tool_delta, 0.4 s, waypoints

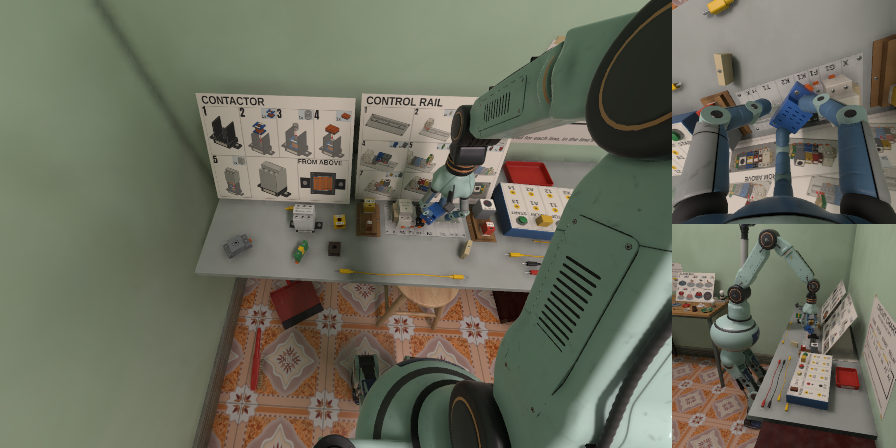R 276 569 376, 6 99 -9, -62 10 78, 38, tips 0 -25 145, 25 13 146, -25 12 146. Base. Camera 673, 0 86 51, 100 0 0

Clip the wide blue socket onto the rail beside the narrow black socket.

R472510500501492430485t500500500i495499499m505499498
